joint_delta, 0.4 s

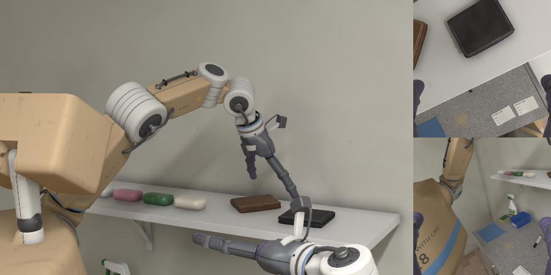R joints 114 52 -111 104 20 58 -144, 327 -88 170, -33 94 -7, 91 30 -28, 126, tips 0 -74 146, 0 74 147. L joints 143 -11 132 69 51 49 -50, 525 406 117, 35 25 -90, 36 -93 -12, 126, tips 0 75 146, 0 -74 147. Torso joints 766. Camera 87 -1043 525, 19 96 -19, 98 -21 -6

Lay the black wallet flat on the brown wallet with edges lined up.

R500500500501500500500500 L418451461520378331558500
